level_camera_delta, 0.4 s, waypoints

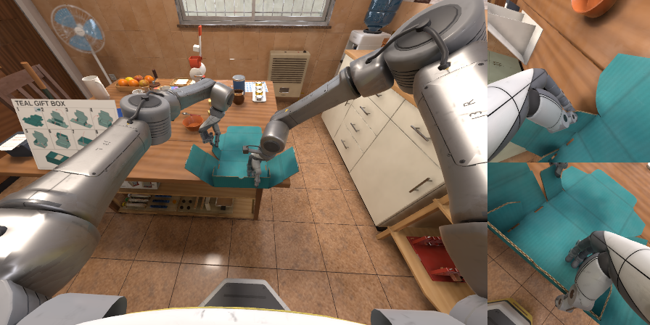R 38 540 408, -10 91 -40, -18 38 91, 64, tips 12 9 134, 24 91 135, 6 87 136, -11 90 131. L -140 516 588, 22 91 -35, 96 -26 -7, 0, tips 17 -43 134, 19 -55 135, 7 -47 69, -12 -41 76. Base. Head 2 47. Camera 573, 0 74 68, 100 0 0

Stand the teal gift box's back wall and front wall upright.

R501509498496500501503t501508500i500500500m499522500r500507501 L516479468523494495501t504469485i505531482m500500500r500500500 B500500500
